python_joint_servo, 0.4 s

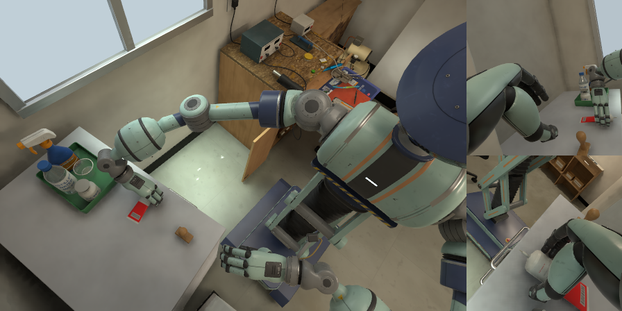R joints 57 56 -62 45 110 -97 -123, 488 -509 874, 1 1 -100, -29 96 0, 58, tips 15 10 124, 21 83 125, 4 83 125, -12 84 122. L joints 73 29 -87 125 10 -40 90, 448 -138 1100, 15 -68 -72, -66 48 -59, 44, tips 14 -17 125, 21 -76 125, 4 -76 125, -12 -77 122. Torso joints 463. Camera 557 -120 1785, -39 -27 -88, -68 72 8
right.servo_j([1.001, 0.985, -1.089, 0.786, 1.915, -1.687, -2.150])
right.gripper.move(0.058)
right.move_thumb(0.015, 0.010, 0.124)
right.move_index(0.021, 0.083, 0.125)
right.move_middle(0.004, 0.083, 0.125)
right.move_ring(-0.012, 0.084, 0.122)
left.servo_j([1.274, 0.502, -1.516, 2.177, 0.168, -0.706, 1.568])
left.gripper.move(0.044)
left.move_thumb(0.014, -0.017, 0.125)
left.move_index(0.021, -0.076, 0.125)
left.move_middle(0.004, -0.076, 0.125)
left.move_ring(-0.012, -0.077, 0.122)
torso.move(0.463)

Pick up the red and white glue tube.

right.servo_j([1.006, 0.991, -1.086, 0.796, 1.915, -1.693, -2.142])
right.gripper.move(0.047)
right.move_thumb(0.015, 0.016, 0.124)
right.move_index(0.021, 0.078, 0.125)
right.move_middle(0.004, 0.078, 0.125)
right.move_ring(-0.012, 0.079, 0.122)
left.gripper.move(0.045)
left.move_thumb(0.015, -0.017, 0.125)
left.move_index(0.021, -0.076, 0.126)
left.move_middle(0.004, -0.077, 0.125)
left.move_ring(-0.012, -0.078, 0.122)
